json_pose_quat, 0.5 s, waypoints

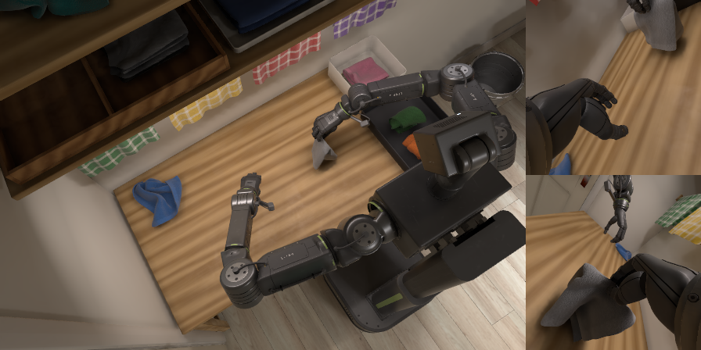R 462 43 954, 3 25 -97, 10 96 25, 0, tips 13 36 102, 16 50 106, 2 49 105, -11 43 102, -23 44 92. L 431 332 931, 6 -4 -100, -82 57 -7, 42, tips 12 -12 104, 18 -67 105, 3 -67 105, -10 -67 102, -23 -69 92. Base. Camera -59 452 2288, 36 -11 -93, -52 -85 -10
{"right": {"position": [0.462, 0.043, 0.954], "rotation": [0.010, 0.051, 0.991, 0.126], "gripper": 0.000, "thumb": [0.013, 0.036, 0.102], "index": [0.016, 0.050, 0.106], "middle": [0.002, 0.049, 0.105], "ring": [-0.011, 0.043, 0.102], "little": [-0.023, 0.044, 0.092]}, "left": {"position": [0.431, 0.332, 0.931], "rotation": [0.015, -0.461, 0.887, -0.032], "gripper": 0.042, "thumb": [0.012, -0.012, 0.104], "index": [0.018, -0.067, 0.105], "middle": [0.003, -0.067, 0.105], "ring": [-0.010, -0.067, 0.102], "little": [-0.023, -0.069, 0.092]}, "base": [0.000, 0.000, 0.000]}

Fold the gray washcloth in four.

{"right": {"position": [0.463, 0.041, 0.956], "rotation": [0.022, 0.071, 0.967, 0.243], "thumb": [0.017, 0.062, 0.087], "index": [0.017, 0.030, 0.097], "middle": [0.004, 0.040, 0.100]}, "left": {"index": [0.018, -0.068, 0.105], "ring": [-0.010, -0.068, 0.102], "little": [-0.023, -0.069, 0.091]}}
